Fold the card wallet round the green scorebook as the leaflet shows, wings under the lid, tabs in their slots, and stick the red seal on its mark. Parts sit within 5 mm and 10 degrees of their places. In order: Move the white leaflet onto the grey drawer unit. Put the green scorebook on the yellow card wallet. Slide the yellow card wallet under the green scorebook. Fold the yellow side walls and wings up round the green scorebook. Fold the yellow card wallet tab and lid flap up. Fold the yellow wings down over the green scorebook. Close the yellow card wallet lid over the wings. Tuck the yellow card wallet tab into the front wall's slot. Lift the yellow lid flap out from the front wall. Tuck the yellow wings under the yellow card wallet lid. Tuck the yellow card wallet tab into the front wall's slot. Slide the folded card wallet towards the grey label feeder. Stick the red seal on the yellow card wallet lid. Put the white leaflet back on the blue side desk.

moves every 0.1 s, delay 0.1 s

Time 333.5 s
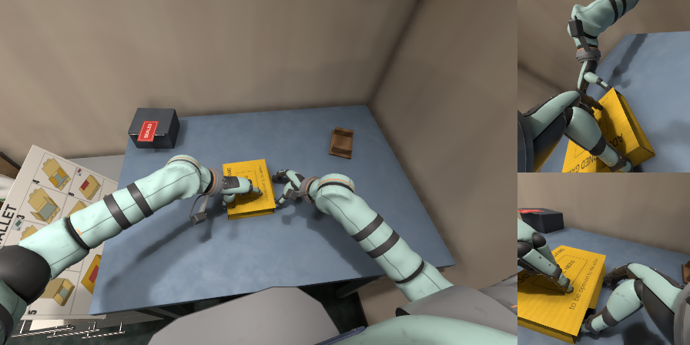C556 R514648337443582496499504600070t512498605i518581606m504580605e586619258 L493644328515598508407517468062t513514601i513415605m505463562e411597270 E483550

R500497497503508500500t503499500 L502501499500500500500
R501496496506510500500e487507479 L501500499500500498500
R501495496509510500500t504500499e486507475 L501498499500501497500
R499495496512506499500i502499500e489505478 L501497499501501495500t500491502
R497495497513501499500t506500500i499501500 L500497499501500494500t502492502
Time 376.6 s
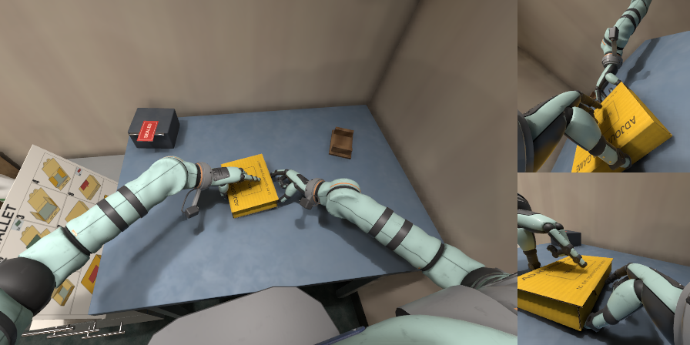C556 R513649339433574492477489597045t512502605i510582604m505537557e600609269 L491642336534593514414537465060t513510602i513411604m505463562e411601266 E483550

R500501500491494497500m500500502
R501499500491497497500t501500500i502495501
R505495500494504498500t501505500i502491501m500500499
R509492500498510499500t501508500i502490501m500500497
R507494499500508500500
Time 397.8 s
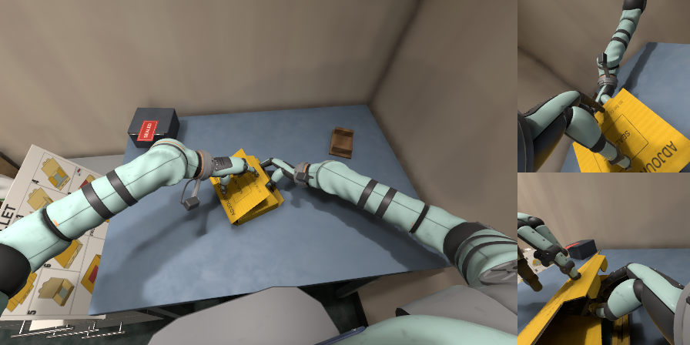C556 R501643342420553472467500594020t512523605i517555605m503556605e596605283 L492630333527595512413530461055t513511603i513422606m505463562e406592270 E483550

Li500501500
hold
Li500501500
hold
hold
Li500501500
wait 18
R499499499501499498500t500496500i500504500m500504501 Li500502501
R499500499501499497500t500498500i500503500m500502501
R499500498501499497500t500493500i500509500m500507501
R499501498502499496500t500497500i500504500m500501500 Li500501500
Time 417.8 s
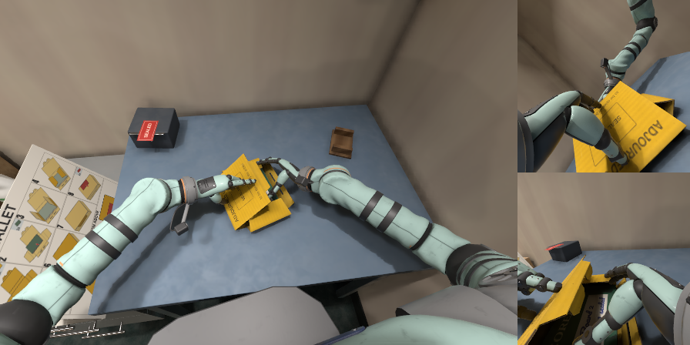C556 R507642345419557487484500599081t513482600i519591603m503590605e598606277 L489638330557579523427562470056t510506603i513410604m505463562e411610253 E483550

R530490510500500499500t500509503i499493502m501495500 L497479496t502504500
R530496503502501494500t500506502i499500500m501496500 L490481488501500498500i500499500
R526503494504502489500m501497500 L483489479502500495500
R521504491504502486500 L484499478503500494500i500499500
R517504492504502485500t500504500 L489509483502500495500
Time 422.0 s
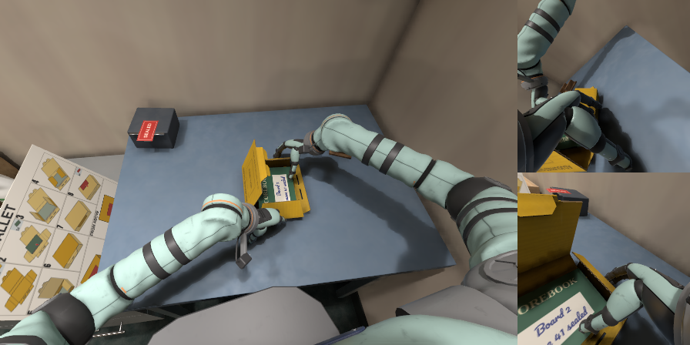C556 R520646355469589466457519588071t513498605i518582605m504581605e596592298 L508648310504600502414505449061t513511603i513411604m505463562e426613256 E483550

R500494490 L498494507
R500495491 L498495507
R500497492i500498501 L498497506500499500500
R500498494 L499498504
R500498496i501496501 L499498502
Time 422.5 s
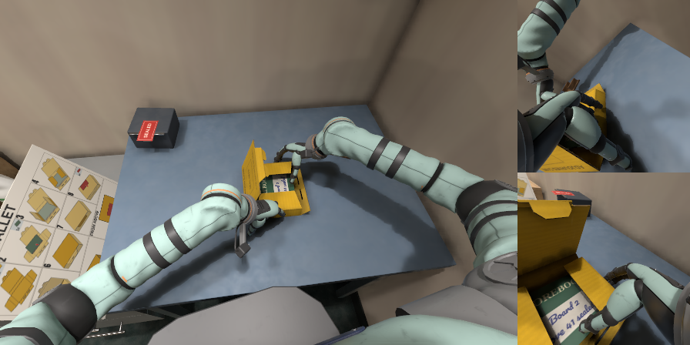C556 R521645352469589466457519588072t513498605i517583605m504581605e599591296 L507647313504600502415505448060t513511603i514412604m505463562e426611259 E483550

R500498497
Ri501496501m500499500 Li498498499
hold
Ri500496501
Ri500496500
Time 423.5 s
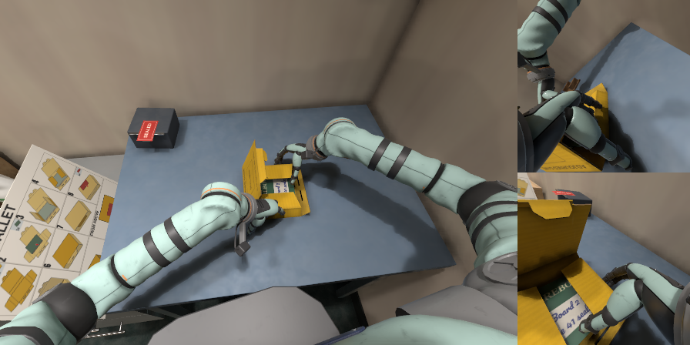C556 R521645351469589466457519588070t513498605i518580605m504581605e599591296 L507647314504600502415505448061t513511603i513411604m505463562e426611259 E483550

R500504496512500506500
R501504496514500507500
R501504496513500507500 Li499499499
R500503497510500506500i500498501 L500499500
R500502498506500504500 Le503502498
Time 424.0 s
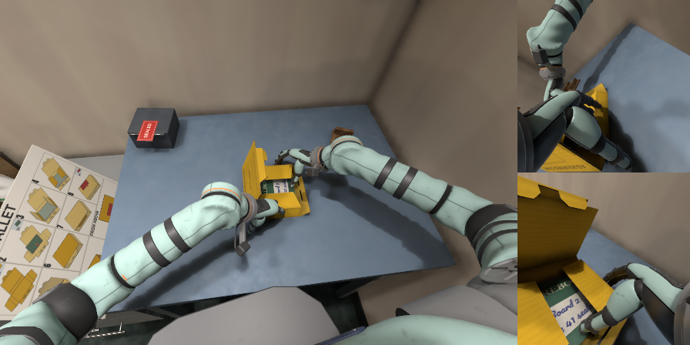C556 R521647351458590485456494590070t513497605i518580605m504581605e602597287 L507646314505600502415505448061t513511603i512411603m505463562e426611259 E483550

R499501498503501501500
R498501498502503500500i500499500 Li499501500
R498502497501504500500t499501500 Li500502500
R498502497500503500500 Li500504501
R498500498496502498500t499502500 Li500505501
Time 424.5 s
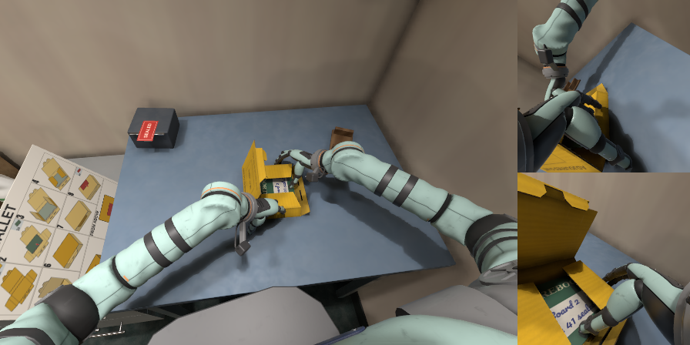C556 R521647351457590489460492591071t513497604i518580606m504581605e602599285 L507647314505600503415505448060t513511603i513413603m505463562e427612259 E483550

R498498499493501496500 Li500505502
Rt500501500 Li499506502
R499497499499500499500 Li499506501
Li499505501
R500499498500500500500t500499500 Li500503501
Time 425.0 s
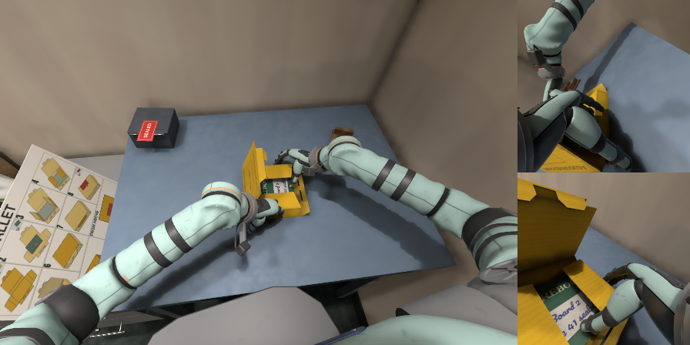C556 R520646351461590483460500592070t512499605i518581605m504581605e601598287 L507647314505600502415505448056t513511603i513421606m505463562e427612258 E483550

hold
R499498499
hold
hold
Li499499499
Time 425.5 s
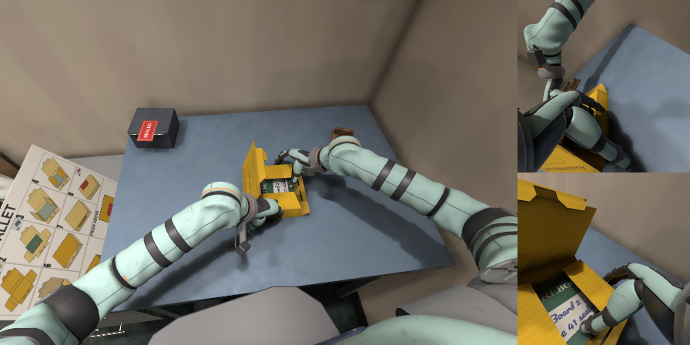C556 R520646351460590483460500592071t512498605i518581605m504581605e601598287 L507647314505600502415505448056t513511603i513422606m505463562e427612258 E483550

Li499498499
R500500499502498501500 Li499497499
R500501499505496503500
R501501498506497503500
R501501498506499503500
R500502498504500502500
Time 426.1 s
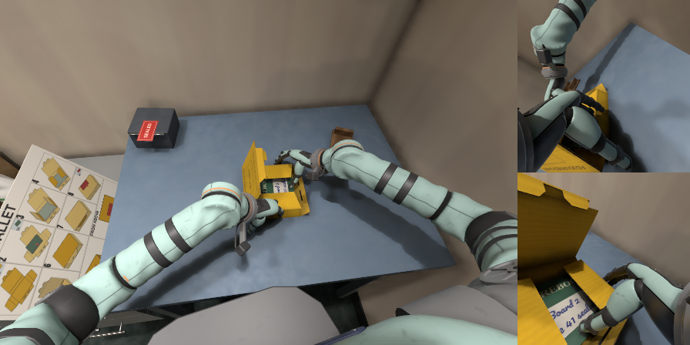C556 R521647351457590488457491590071t514497605i518581605m504581605e602598285 L507647314504600502415505448056t513511603i513421606m505463562e427612259 E483550

R499502498t498501500i501498500
hold
hold
R498502498501502500500t497501500
R498502497501503501500i500498500
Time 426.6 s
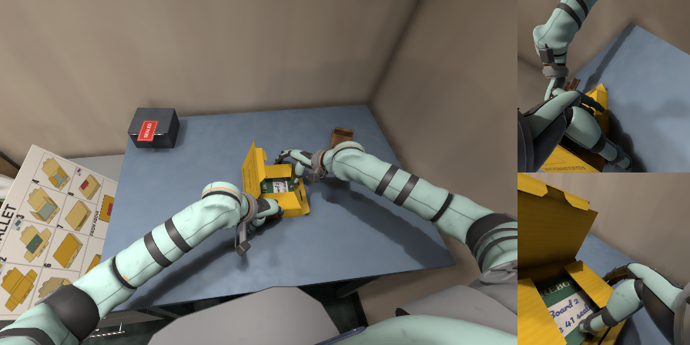C556 R521647351457590489458491590071t514497604i518580605m504581605e602599285 L507647314505600502415505448056t513511603i513421606m505463562e427612259 E483550

R498503497501504501500t497502500
R498503497
R497503497501502501500
Rt499502500
hold
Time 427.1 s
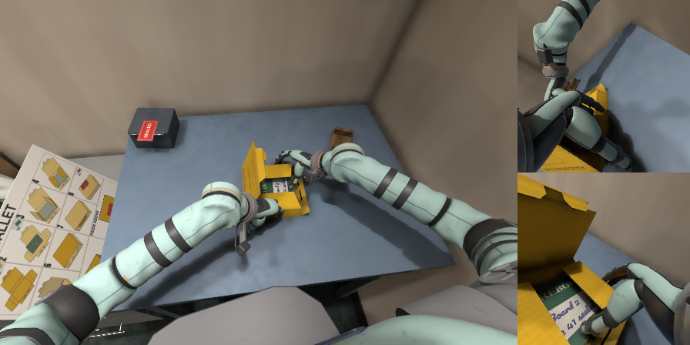C556 R520647351456589491462491592071t511497604i518580605m504581605e601600283 L507647314505600502415505448056t513511603i513421606m505463562e427612259 E483550

hold
Rt500503501i500499501
hold
Rt501503501i499499501
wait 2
R498499498499504500500t501503501i500498500
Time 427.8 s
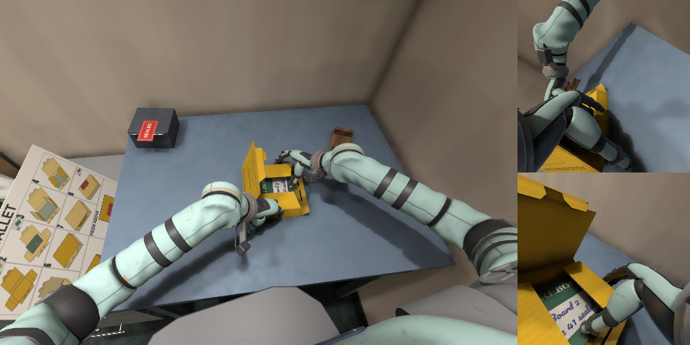C556 R520646351456589491462491592071t512497604i517581606m504581605e601600283 L507647314504600502415505448056t513511603i513421606m505463562e427612259 E483550

R497495499495507500500
R497491500494508500500t501501500
R498489499493507500500t501495500i501502500m500504500 Li500499500
R501485498491506504500i501503500
R503484498490505507500i501503500
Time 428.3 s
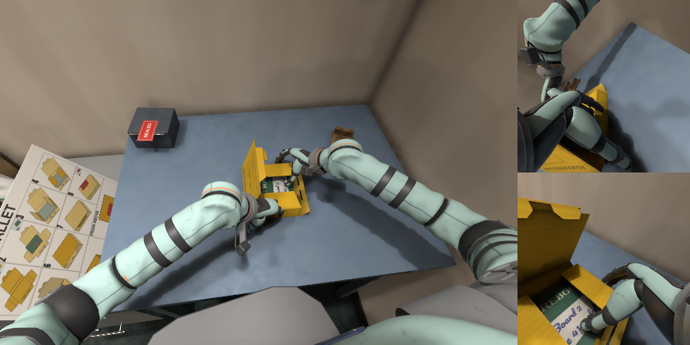C556 R520643351454588486473501596073t513497605i518582606m504583605e601600283 L507647314505600502415505448056t513511603i513420606m505463562e427612258 E483550

R504488495494505507500t500496499i500504500m500503500
R504492491500507507500i500504499m500503500
R503495489502509506500t500496499i500504499m500504500
R502496488502509506500
R503501485503506509500t500494497i500505497m500505498
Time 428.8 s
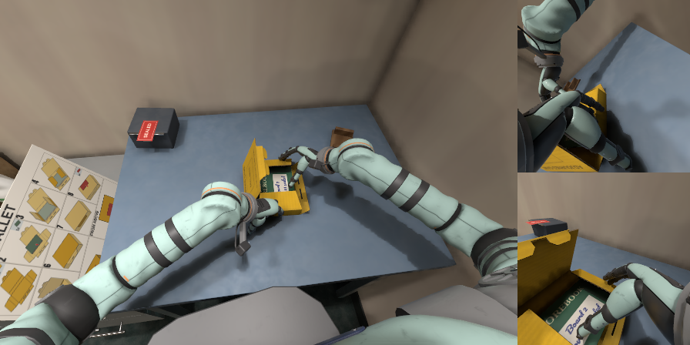C556 R522638347441580488485504599081t513492604i518588604m504589605e603602275 L507647314505600502415505448056t513511603i513420606m505463562e427612259 E483550

R505506481503504510500t500497499i500502499m500503499
R505510483502503506500t500493496i500506496m500507496
R502511488i500508496 L499498497
R500507493t499495497m499505497 L497496487i499495499
R500502497500500500500 L494493478501501499500i500492498
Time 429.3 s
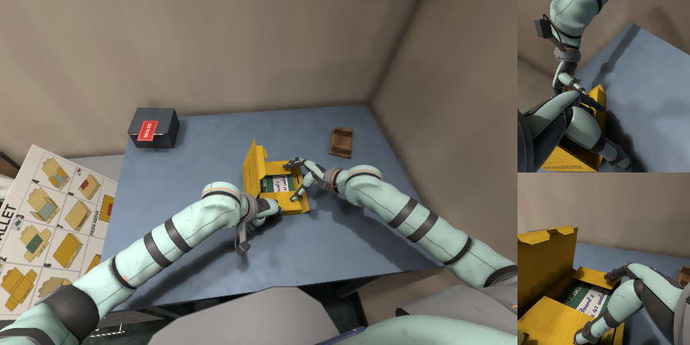C556 R523642340432573495491499600081t514484600i518592603m504597601e604606264 L507646313504600502415505448057t513511603i513419606m505463562e426613257 E483550

Rt497498499m498501499 L481492477503502494500i500493498
Rt497499499m498500500 L468493481505504489500
Rt500499499m498499500 L462492487505506486500
Rm499498501 L461490492505506485500i500499500
Rt502500500 L462488501506506486500
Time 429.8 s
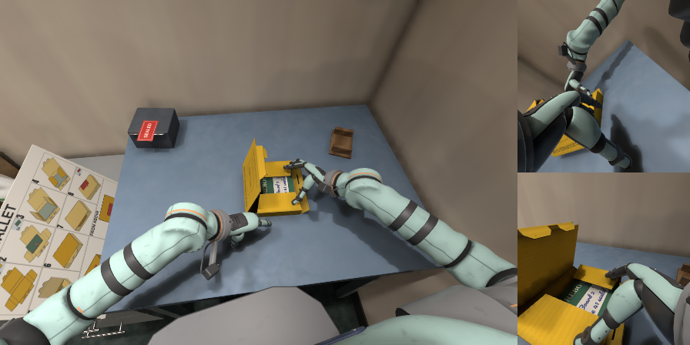C556 R524643340432573495491499600081t513482599i518594602m503599600e605606264 L494642304522597509414523455061t513511603i513411604m505463562e405612244 E483550

Rt500501500m500497501 L465487510506506486500e467482491
L473487522506506486500e480485501
Rm500497501 L481487531506505485500e495492510
Rt500501501 L492490533506505485500e511503512
Ri500503498 L500495531507505486500
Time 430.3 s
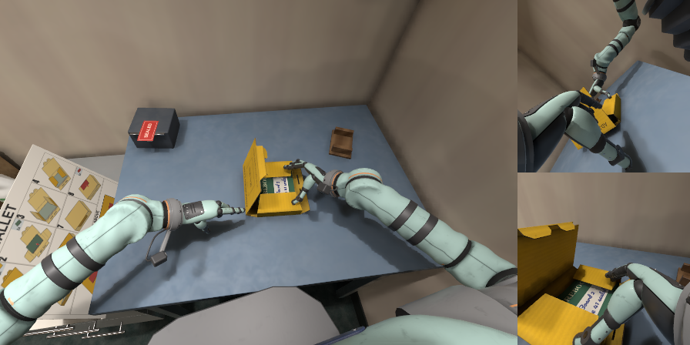C556 R524643340432573495491499600081t514482599i518594602m503596601e605606264 L480636314548586516420550468061t513511603i513411604m505463562e398607245 E483550

Ri500503498m500499501 L504499524507505486500
Ri500503498 L505501515506505487500
Rt499501500 L503500507504503492500
hold
hold
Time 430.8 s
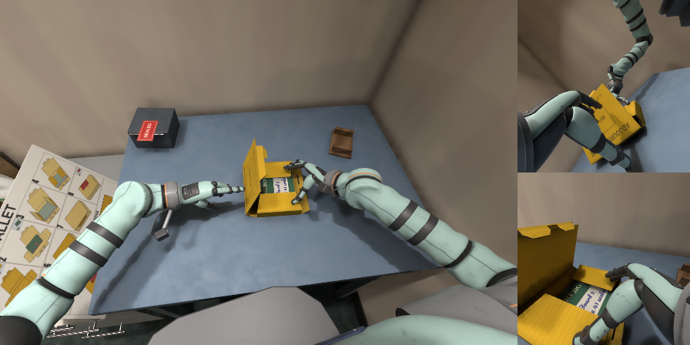C556 R524643340432573495491499600081t514483599i518594602m503596602e605606264 L483635324566573518430568480061t513511603i513411604m505463562e408612248 E483550

hold
L510501506500501499500
L521504512
Rt500500501m499500500 L525507510501501498500
Rm500501500 L524509504502500497500
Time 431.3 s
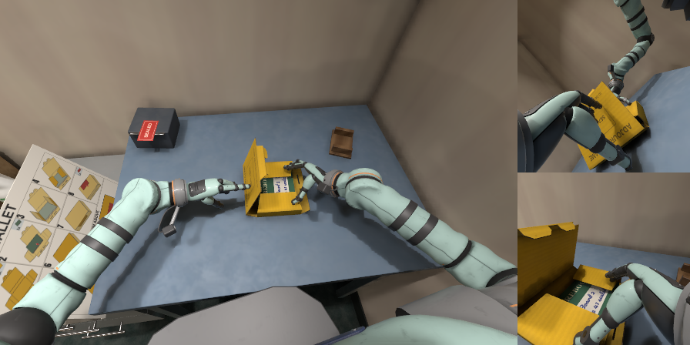C556 R524643340432573495491499600081t514483599i518594602m503595602e605606264 L489637327567572518431570481061t513511603i513411604m505463562e416613252 E483550

L521507501501500497500
L519504500
L516500500500500501500
R499499499 L512497500500499503500
L511495500500499504500
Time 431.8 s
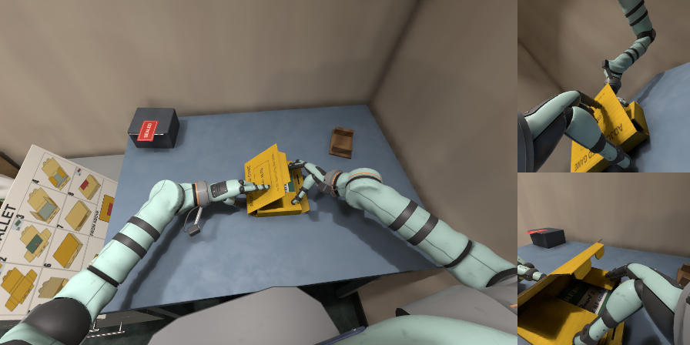C556 R524643340432573495491499600081t514483600i518594602m504596602e605606264 L500640329569570518432571482061t513511603i513411604m505463562e423614254 E483550

Rt499500500 L510494500499500504500
Rt499500499m499500499 L509494500499500503500
L508495500499500502500
hold
Ri500503498 Lt500498501
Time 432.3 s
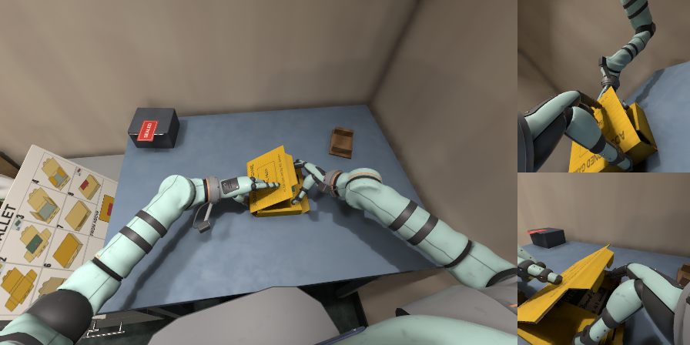C556 R524643340432573495491499600081t513483599i518594602m503596601e605606264 L505638329565574517428567481062t513512603i513411604m505463562e423612257 E483550

Ri500503498 L500499499
Ri500503498 Lt500497501
Rm499500501e496504498
Rt501500501e490511492 Lt501497501
Re483517487
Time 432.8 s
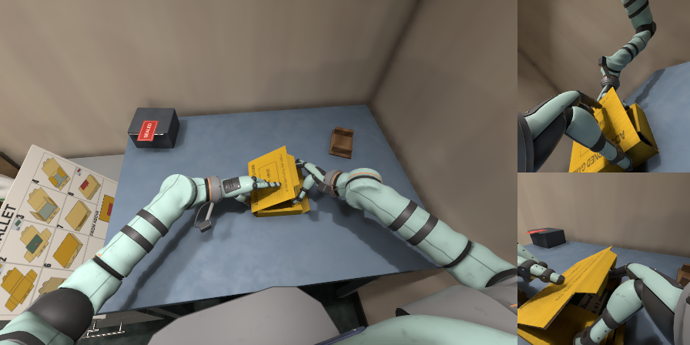C556 R524643340432573495491499600081t513483599i518594602m503597601e603608262 L505638329565574517428567481061t513511603i513411604m505463562e424612257 E483550

Re478519484 Lt501497501
Rm500499500e480516487
Rt500501500 Lt500498501
hold
Rm500499500 L500498499
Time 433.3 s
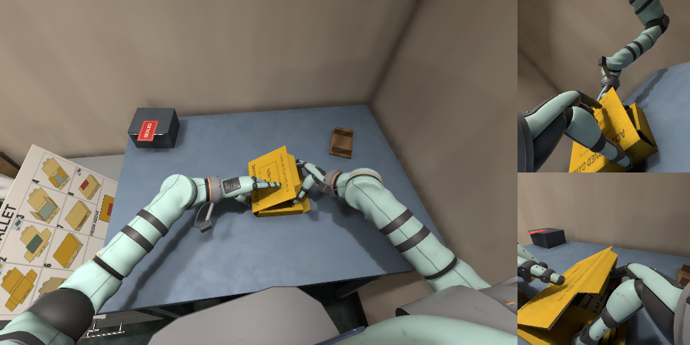C556 R524643340432573495491499600081t514483600i518594602m503596602e596614257 L505638329565574517428567481060t513510603i513411604m505463562e424612257 E483550

hold
hold
R502493500t499498499i500507496m500502499
R504488500t498497499 Lt499498500
R508487500 Lt499500500
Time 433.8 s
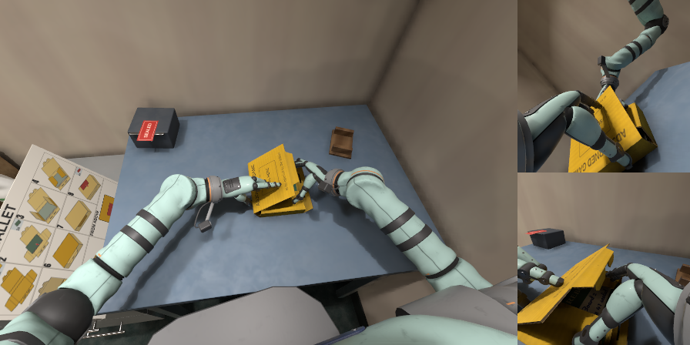C556 R525640340432573495491499600081t514481599i518596601m503598601e597613258 L505638329565574517428567481060t513509604i513411604m505463562e424612257 E483550

R512488500
R517491500 Lt500501500
R522494500t500501500
R526498500e515488495
R526502499t500504502i500496501m500497502 L500499499500500501500
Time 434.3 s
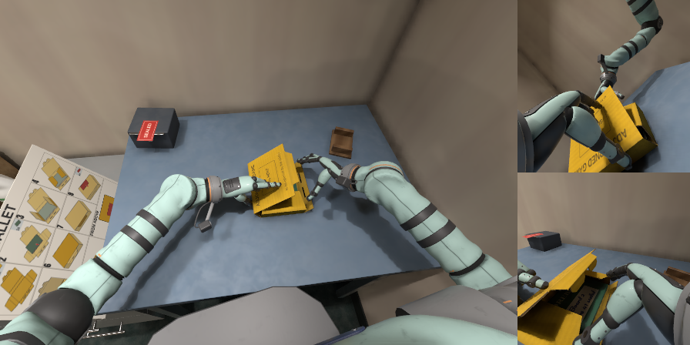C556 R535637341432573495491499600081t513481599i517598600m503598601e605607256 L505638329565574517428567481060t513510603i513411604m505463562e424612257 E483550

R518504498501502498500i500494502m500499500 L503500499499500506500
R509504498501505497500t500508503i500488505m500497501 L506500500497500511500e491486517
R504505497501506497500t500503502i501498501m500495503 L506501501496500513500
R504505496501506496500t500505503i500499501m500493504 L504502501497500512500
R504505496501506496500t500504502i500498501m500499500 L502500500498500508500
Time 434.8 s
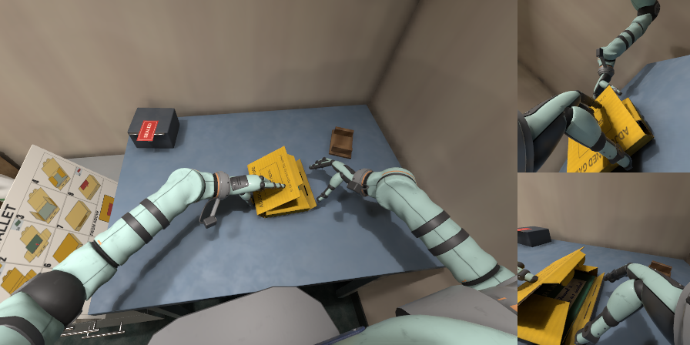C556 R542641340436577501499498600081t512487602i518588605m503592604e605608251 L507640330550585513418552478061t513510603i513410604m505463562e420606264 E483550

R503505496501506496500t500512503i500490502m500497500 L500499499
R502504496501506496500t500502501i500497500m500498501
R502503495501506496500t500503501i500499499m500492502
R501502496501506496500t500504500i500504498m500490501 Li500501501
R501501497501506497500i500504498m500494500
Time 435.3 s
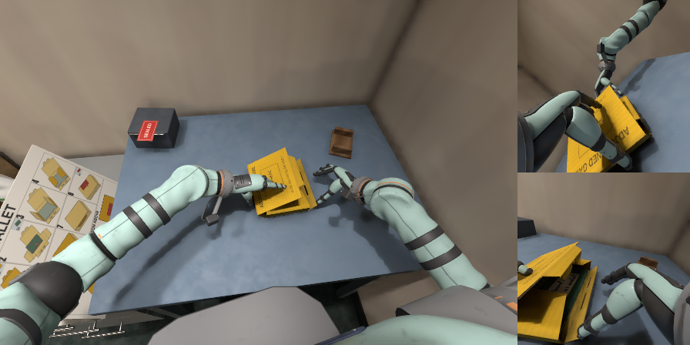C556 R543644339442581509511496599075t512495605i517579607m503584605e599612244 L507640330548587513416550477061t513510603i513411604m505463562e420605266 E483550

R501500498501504498500i500504498m500496500
Ri500504498
R499498499t500501500i500507498
Rt500507501i500502499m500497500
R500499500500499500500t500499500i501505499m500501500
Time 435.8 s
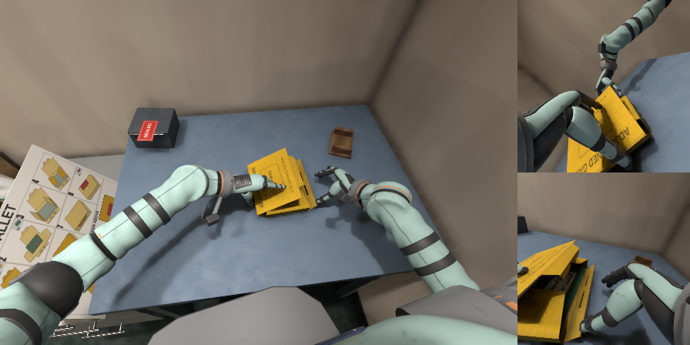C556 R544644338444582512514495599068t513500605i517581607m503580605e597614243 L507640330548587513416550477060t513510603i513412604m505463562e420605266 E483550

R505501504500497499500t500498500i501502499m500501500 L499499499501496499500
R509503507501495499500 L498499500501492499500
R506501505501496500500i500499499 L498499501500491499500i499498499
R502499502501499500500t500502500i500501500m500499500 L499499501500491499500
R497502501503499500500t500509501i500497501m500497500 L499500498501494499500i499497499
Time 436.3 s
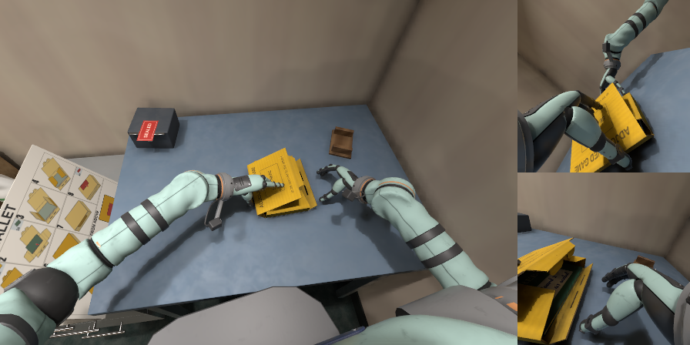C556 R546645341444582510509494599071t512498605i518582606m503581605e601611246 L507640330547586519421551467059t513510603i513413605m505463562e418606263 E483550

R493505502505499499500t501514501i499493502m500495500 L499501495501498498500i500496499
R487503500504501499500t500497499i500500499m500501500 L500501496500500499500
R481499496501504500500i500501499 L500499498499501502500
R476497494500505500500 L499498498498502505500
R473495494499505500500 L496498499498502508500
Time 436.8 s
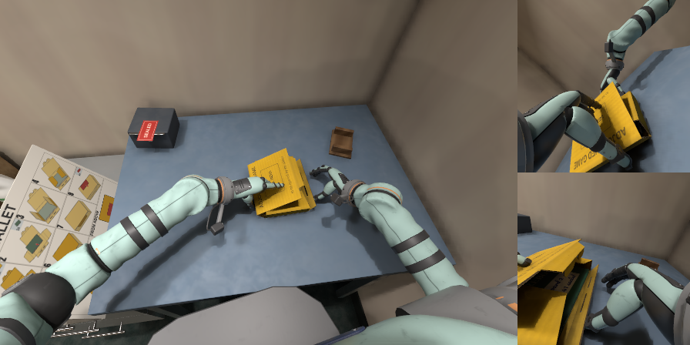C556 R539647341445582515512489599068t512500604i518580606m503580605e591617244 L506641329545587519420549466060t513510603i512411604m505463562e417606263 E483550

R473495493500506500500t501497500 L495499500497501508500i501498499
R474496493501506500500 L495501500496501508500
R481497495501505500500t505498500 L496502500496501509500
R489497497501503500500 L499503500496501510500
R495498498t508499500 L501502500497500509500t502496501i500499499
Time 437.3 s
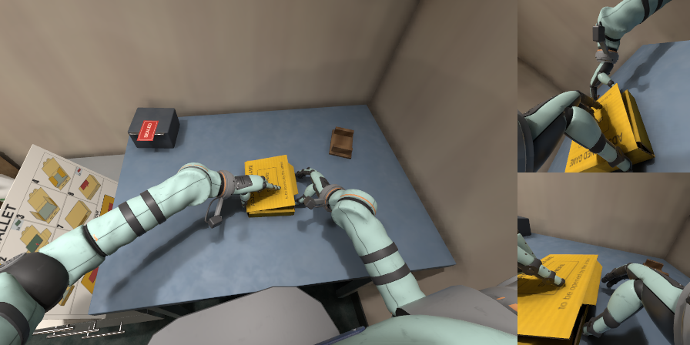C556 R528646339447582521520489597071t508497604i518580606m503581605e577623239 L504642330530595512412532466063t512513602i513412604m505463562e417600270 E483550

Rt508499501 L502502500498500507500t502496502
Rt508499501 Lt502495502
Rt508500501
R498498499 Lt502494502
Rt503502501m500499500 Lt502493503i500496499
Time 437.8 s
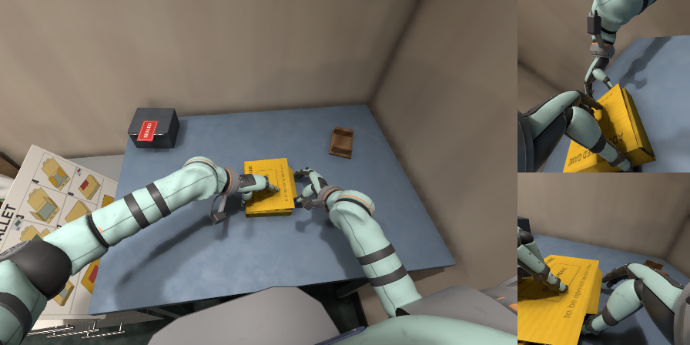C556 R528646338447582521521489597071t511498605i518581606m503581605e576623239 L504643330524597510410526465062t512513602i513414605m505463562e417598272 E483550

R499499499501501501500t502507501i500497500m500497500
R500500497505504505500t502511501i500494501m500496500 L502499499499500500500t502492503
R501501495508506508500t503513501i500493501m500496500e496498482 L503500499499500501500i500499500
R500502495509504506500t503494499i500503499m500503500e501497486 L503500498500500502500i500501500
R499501497509500503500t504488498m500504500e504497492 L503500499t502493502
